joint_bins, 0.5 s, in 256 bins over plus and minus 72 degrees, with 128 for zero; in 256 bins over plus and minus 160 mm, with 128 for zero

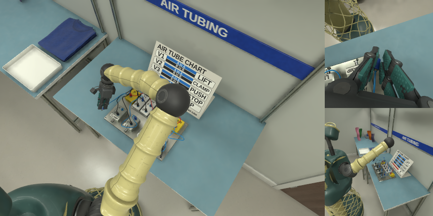R joints 132 32 36 108 -26 -60 103, 634 -111 106, -35 33 -88, 90 36 -23, 12. Torso joints 576. Base. Camera 90 -446 1191, 43 0 -90, -1 -100 0

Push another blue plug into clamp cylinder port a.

151 126 127 144 94 137 114 0 127 128 128 128
